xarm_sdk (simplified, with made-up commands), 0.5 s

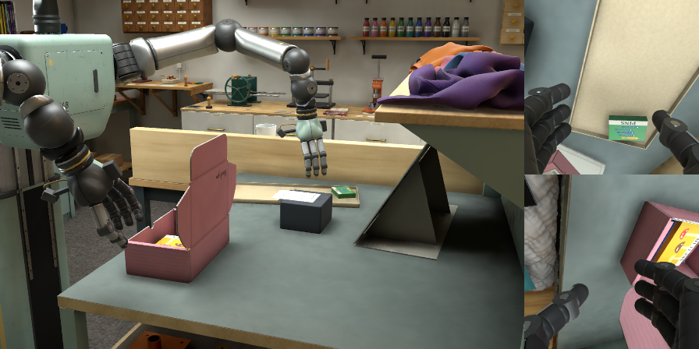R 494 -293 994, 26 40 -88, -45 86 25, 47, tips 0 -33 145, 23 32 147, 0 32 146, -23 31 147. L 608 432 958, 12 5 -99, -52 86 -2, 84, tips 0 52 145, 23 -49 146, 0 -50 147, -23 -50 147. Base. Camera 1117 -1032 1352, -40 88 -26, 91 42 0
right.set_servo_cartesian([494.4, -292.5, 993.7, 163.9, 23.8, -159.0])
right.set_gripper_position(317)
right.move_thumb(0.0, -33.2, 144.6)
right.move_index(23.0, 31.7, 146.5)
right.move_middle(0.0, 31.6, 146.4)
right.move_ring(-23.0, 31.3, 146.7)
left.set_servo_cartesian([608.3, 431.8, 958.0, -179.1, 7.3, -148.7])
left.set_gripper_position(568)
left.move_thumb(0.0, 51.9, 145.3)
left.move_index(23.0, -49.4, 146.5)
left.move_middle(0.0, -50.1, 146.5)
left.move_ring(-23.0, -50.3, 146.9)
base.move(0.0, 0.0, 0.0)

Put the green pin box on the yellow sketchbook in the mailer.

right.set_servo_cartesian([494.4, -292.3, 993.8, 163.9, 23.8, -159.0])
right.set_gripper_position(321)
right.move_thumb(0.0, -33.3, 144.5)
right.move_index(23.0, 31.8, 146.5)
right.move_middle(0.0, 31.7, 146.4)
right.move_ring(-23.0, 31.4, 146.7)
left.set_servo_cartesian([668.3, 519.4, 944.3, -179.2, 8.2, -144.5])
left.set_gripper_position(569)
left.move_thumb(0.0, 52.5, 144.9)
left.move_index(23.0, -49.5, 146.5)
left.move_middle(0.0, -50.6, 146.5)
base.move(0.0, 0.1, 0.0)
